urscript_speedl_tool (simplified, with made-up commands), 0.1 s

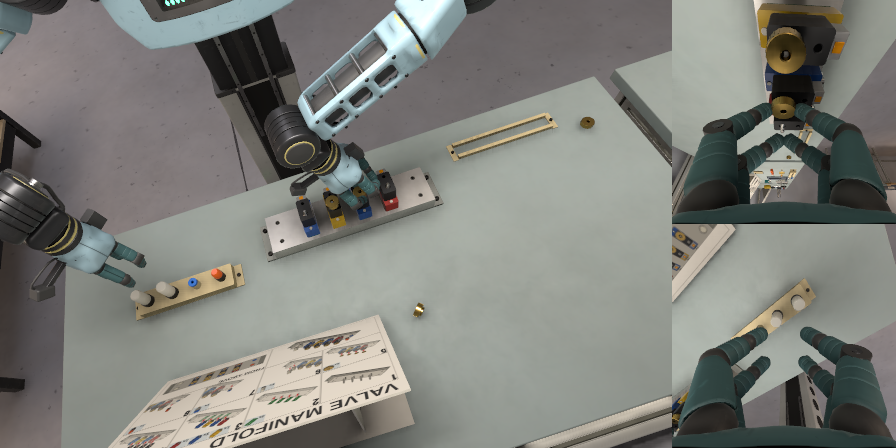R -455 593 228, 0 100 0, -94 0 35, 33, tips 18 -24 131, 19 25 131, -19 25 131, -19 -24 131. L -33 640 387, 42 90 14, -31 0 95, 20, tips 18 17 131, 19 -19 131, -19 -7 127, -19 7 127. Base. Camera 763, -12 89 43, 99 14 0

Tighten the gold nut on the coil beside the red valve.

right: speedl(in_tool([0.000, 0.000, 0.000, 0.00, 0.00, 0.00]), a=5)
right: rq_move(180)
right: set_thumb([0.000, 0.000, 0.000])
right: set_index([0.000, 0.000, 0.000])
right: set_middle([0.000, 0.000, 0.000])
right: set_ring([0.000, 0.000, 0.000])
left: speedl(in_tool([0.004, -0.031, -0.002, 0.90, 0.00, 1.87]), a=5)
left: rq_move(244)
left: set_thumb([0.000, 0.000, 0.000])
left: set_index([0.000, 0.000, 0.000])
left: set_middle([0.000, 0.000, 0.000])
left: set_ring([0.000, 0.000, 0.000])
set_base([0.000, 0.000, 0.00])
